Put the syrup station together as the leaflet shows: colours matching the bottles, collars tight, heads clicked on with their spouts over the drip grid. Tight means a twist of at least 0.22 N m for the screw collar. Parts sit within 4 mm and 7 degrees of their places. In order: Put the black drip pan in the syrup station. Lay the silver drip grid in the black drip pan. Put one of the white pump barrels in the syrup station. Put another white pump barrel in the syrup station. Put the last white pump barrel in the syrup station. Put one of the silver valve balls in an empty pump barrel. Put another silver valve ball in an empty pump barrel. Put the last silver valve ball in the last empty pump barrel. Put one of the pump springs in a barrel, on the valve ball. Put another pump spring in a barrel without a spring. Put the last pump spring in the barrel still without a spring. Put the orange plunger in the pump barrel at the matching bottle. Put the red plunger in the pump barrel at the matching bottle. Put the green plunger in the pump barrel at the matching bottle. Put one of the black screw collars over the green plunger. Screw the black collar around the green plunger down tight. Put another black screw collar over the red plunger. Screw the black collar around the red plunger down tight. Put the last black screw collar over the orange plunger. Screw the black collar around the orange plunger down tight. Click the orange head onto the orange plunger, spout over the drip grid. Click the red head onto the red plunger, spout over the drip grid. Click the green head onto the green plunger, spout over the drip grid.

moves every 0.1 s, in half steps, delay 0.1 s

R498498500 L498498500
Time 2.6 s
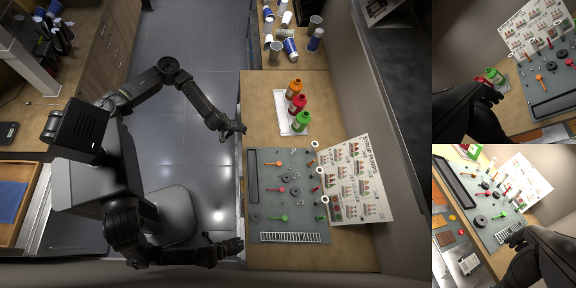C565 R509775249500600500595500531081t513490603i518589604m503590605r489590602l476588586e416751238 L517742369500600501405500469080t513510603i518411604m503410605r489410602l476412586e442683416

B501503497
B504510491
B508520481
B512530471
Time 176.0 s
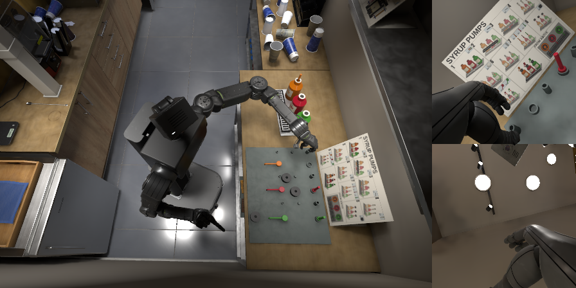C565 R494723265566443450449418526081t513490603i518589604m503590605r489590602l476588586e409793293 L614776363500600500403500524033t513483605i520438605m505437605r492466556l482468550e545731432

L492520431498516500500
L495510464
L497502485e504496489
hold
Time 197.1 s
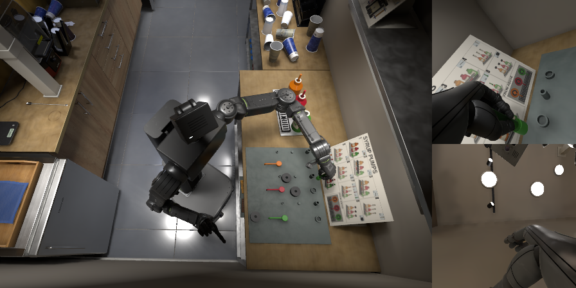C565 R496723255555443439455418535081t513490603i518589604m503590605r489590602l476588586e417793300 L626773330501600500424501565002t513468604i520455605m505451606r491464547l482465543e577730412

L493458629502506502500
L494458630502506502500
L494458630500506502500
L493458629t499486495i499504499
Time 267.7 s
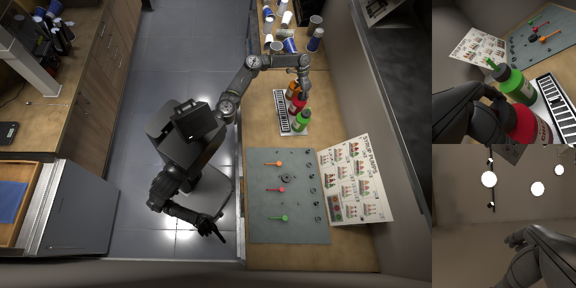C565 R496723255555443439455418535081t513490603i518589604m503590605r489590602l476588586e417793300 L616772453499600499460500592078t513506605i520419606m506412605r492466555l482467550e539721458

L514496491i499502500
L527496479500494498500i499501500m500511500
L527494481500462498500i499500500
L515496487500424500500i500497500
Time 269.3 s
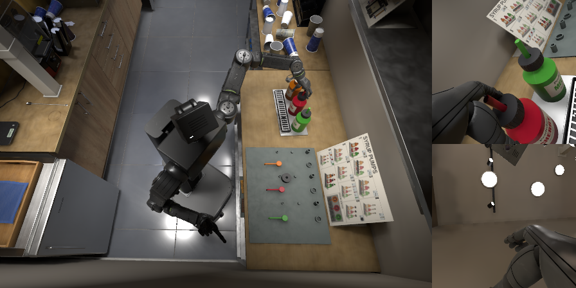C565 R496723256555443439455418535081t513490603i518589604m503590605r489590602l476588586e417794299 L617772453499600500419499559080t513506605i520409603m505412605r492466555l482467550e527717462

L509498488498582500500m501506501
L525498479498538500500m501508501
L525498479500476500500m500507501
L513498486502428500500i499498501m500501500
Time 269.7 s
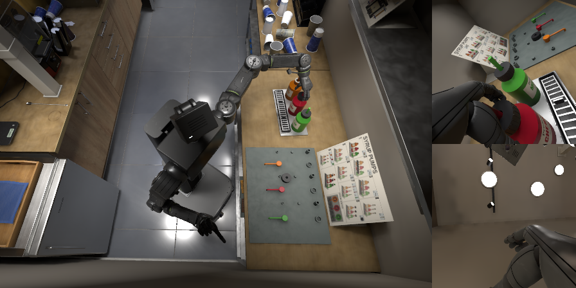C565 R496723256555443439455418535081t513490603i518589604m503590605r489590602l476588586e417794299 L619772452499600499459500591076t513506605i521418604m506416605r492466555l482467550e540721457

L501496494500396498500m500498500
L496494499500386498500i499498501e417474533
L496494499499382496500
L497492497499390496500
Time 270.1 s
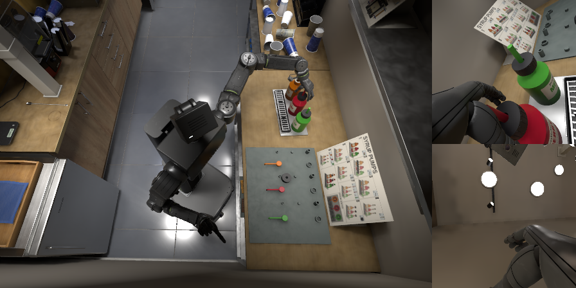C565 R495723256555443439455418535081t513490603i518589604m503590605r489590602l476588586e417793299 L620772451498600501420498560077t513506605i520416605m506416606r492466555l482467550e531718461

L485494505497422495500
L470494514499468496500
L471496518500526498500
L481500514500572500500
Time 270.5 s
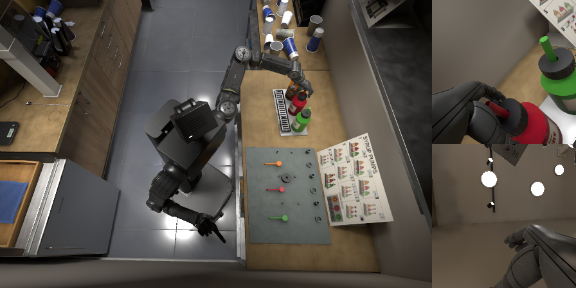C565 R496723255555443439455418535081t513490603i518589604m503590605r489590602l476588586e417793300 L619772452499600500401499514078t513506605i520416606m506416606r492466555l482467550e524711463

L490500506500602502500
L494500499498616500500i501507502m500502500
L493498496498620500500i501510503
L495498495498614500500i501511503m501506501
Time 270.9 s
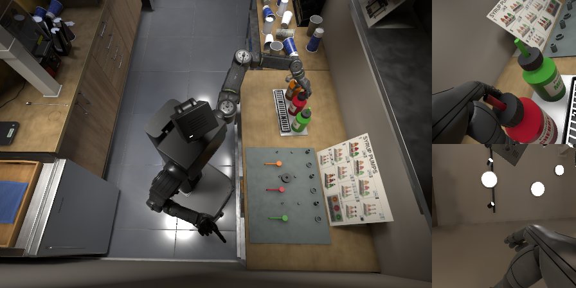C565 R496723256555443439455418535081t513490603i518589604m503590605r489590602l476588586e417793300 L617772453499600500419499559080t513506605i519409603m505411605r492466555l482467550e527718463

L509498488500582500500i501510502m501508501
L525498479500538500500i500508502m500508501
L525498479500476500500i500504501m500507500
L513498486500426500500i500498500m500501500
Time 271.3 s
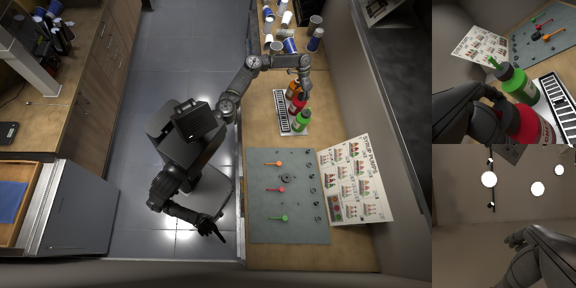C565 R496723256555443439455418535081t513490603i518589604m503590605r489590602l476588586e417793300 L619772452500600500459500591075t513506605i520420606m506417605r492466555l482467550e540721457

L501496496500396500500i500495499m500498500
L496494499500384498500m500497500e417474533
L497492497501382496500
L497492497499390496500
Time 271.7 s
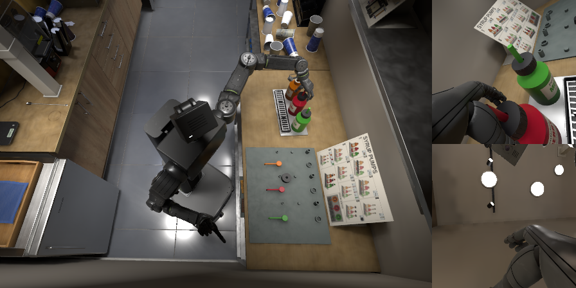C565 R495723256555443439455418535081t513490603i518589604m503590605r489590602l476588586e417793300 L620773451498600501420498560077t513506605i520417606m505417605r492466555l482467550e531719461

L485492505497424495500
L470494516497468495500
L471498518500526498500
L481500514500572500500
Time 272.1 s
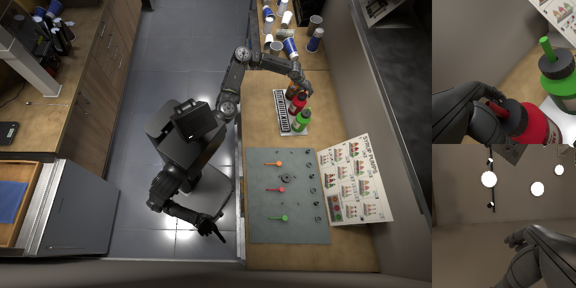C565 R496723255555443439455418535081t513490603i518589604m503590605r489590602l476588586e417793300 L619772452499600499401499514077t513506605i520416606m505416605r492466555l482467550e523711463

L492500507500602502500
L494500499498616500500i500508502
L493498496498620500500i500510503
L495498495498614498500i500511503m501505501
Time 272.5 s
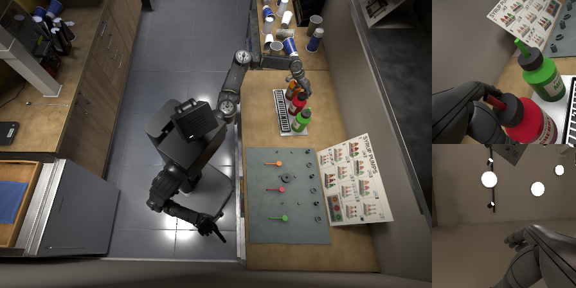C565 R496723256555443439455418535081t513490603i518589604m503590605r489590602l476588586e417793300 L617772453499600500419499559080t513506605i520409603m505412605r492466555l482467550e527719463

L509498488500582500500i500510503m501507501
L525500479500538500500i500508502m501508501
L525498479502476500500m501507501
L513498486500426500500i500499499m500501500
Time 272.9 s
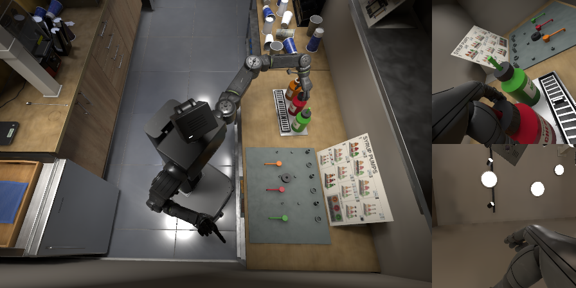C565 R496723256555443439455418535081t513490603i518589604m503590605r489590602l476588586e417793299 L619772452500600499459500591075t513506605i520420606m505416605r492466555l482467550e541722457

L501494494500396498500i500495499m500498500e416490539
L496494499500384498500
L497492497501382496500m500498500
L496494499499390496500
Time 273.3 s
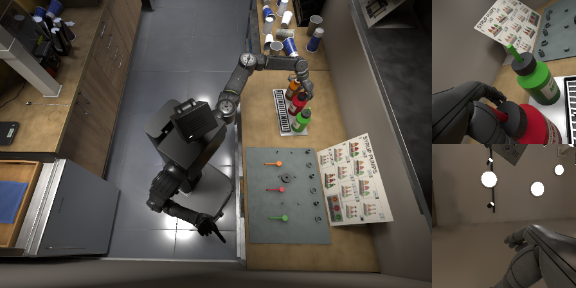C565 R495723256555443439455418535081t513490603i518589604m503590605r489590602l476588586e417793299 L620773451498600501420498560077t513506605i520417606m506417606r492466555l482467550e531720461

L485494505497424495500
L470494516497468495500
L471496518498526498500
L481500514500572500500
